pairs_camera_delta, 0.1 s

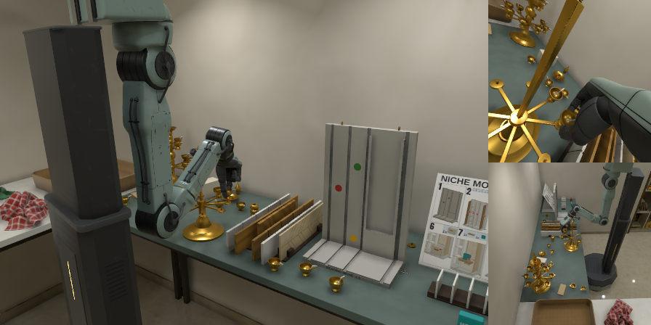R -64 104 1454, 2 96 29, 26 -29 92, 18, tips 19 31 149, 20 83 150, 8 53 76, -14 51 68. Base. Camera 1484, -3 -96 -29

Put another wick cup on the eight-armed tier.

position x=+0 y=+6 z=+2 rotation rx=+0.0 ry=+0.2 rz=+0.0 grip=-16 thumb thumb_x=+0 thumb_y=+11 thumb_z=-2 index index_x=+1 index_y=-11 index_z=-2 middle middle_x=+0 middle_y=+0 middle_z=+0 ring ring_x=+0 ring_y=+0 ring_z=+0
